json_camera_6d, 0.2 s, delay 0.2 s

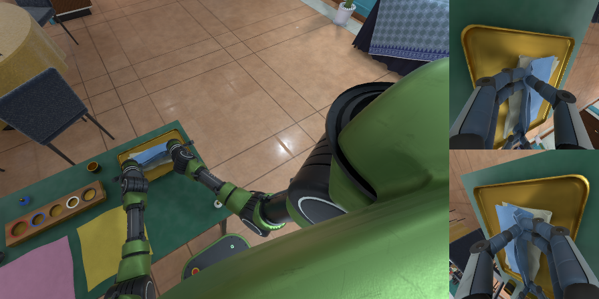R -243 7 985, -25 9 96, 46 89 3, 0, tips 0 -12 142, 12 2 143, -12 0 144. L -406 93 934, -24 10 97, -46 -89 -2, 0, tips 0 10 143, 12 -7 145, -12 -4 144. Base. Head -32 60. Camera 902, 0 -50 -87
{"right": {"position": [-0.243, 0.007, 0.985], "rotation": [0.853, -0.450, 0.264, 0.459, 0.888, 0.033], "gripper": 0.000, "thumb": [0.000, -0.012, 0.142], "index": [0.012, 0.002, 0.143], "middle": [-0.012, 0.000, 0.144]}, "left": {"position": [-0.406, 0.093, 0.934], "rotation": [-0.857, 0.446, -0.259, -0.455, -0.890, -0.025], "gripper": 0.000, "thumb": [0.000, 0.010, 0.143], "index": [0.012, -0.007, 0.145], "middle": [-0.012, -0.004, 0.144]}, "base": [0.000, 0.000, 0.000], "head": [-0.559, 1.047]}

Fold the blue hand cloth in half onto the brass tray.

{"right": {"position": [-0.242, 0.009, 0.986], "rotation": [0.853, -0.451, 0.264, 0.459, 0.888, 0.032], "gripper": 0.000, "thumb": [0.000, 0.005, 0.133], "index": [0.012, -0.009, 0.138], "middle": [-0.012, -0.013, 0.137]}, "left": {"position": [-0.405, 0.096, 0.935], "rotation": [-0.856, 0.447, -0.259, -0.457, -0.889, -0.024], "gripper": 0.000, "thumb": [0.000, -0.009, 0.133], "index": [0.012, 0.009, 0.137], "middle": [-0.012, 0.010, 0.137]}, "base": [0.000, 0.000, 0.000], "head": [-0.557, 1.047]}
